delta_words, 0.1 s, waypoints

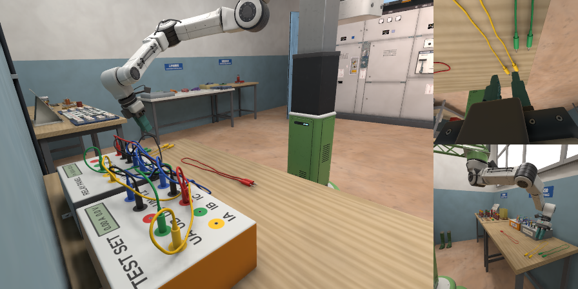R -311 217 950, 29 91 30, -73 0 69, 22. Base. Camera 335, -2 31 95, 100 6 0

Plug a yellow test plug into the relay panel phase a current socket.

R right 12 down 39 away 45 tipaway 16 cw 1 tipright 15 B500500500
